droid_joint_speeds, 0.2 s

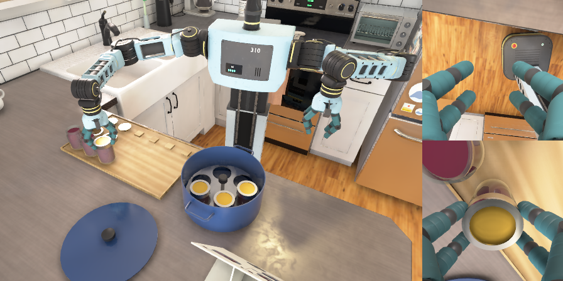R joints 69 71 -69 84 -97 90 56, 486 -447 102, 0 0 -100, -72 69 0, 48, tips 19 -32 131, 19 32 131, -19 32 131, -19 -32 131. L joints 119 86 -101 135 -76 101 -43, 329 299 220, 0 0 -100, -5 -100 0, 38, tips 18 27 131, 19 -27 131, -19 -27 131, -19 27 131. Torso joints 785. Base. Camera 1111 176 754, -74 -23 -64, -30 95 1

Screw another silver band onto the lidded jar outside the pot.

[-0.08, 0.01, 0.10, 0.00, 0.01, 0.00, 2.03, 0.70, 0.000, 0.000, 0.000, 0.000, 0.000, 0.000, 0.000, 0.000, 0.000, 0.000, 0.000, 0.000, 0.00, 0.00, 0.00, 0.00, 0.00, 0.00, 0.00, 0.66, 0.000, 0.000, 0.000, 0.000, 0.000, 0.000, 0.000, 0.000, 0.000, 0.000, 0.000, 0.000, 0.000, 0.000, 0.000, 0.00]
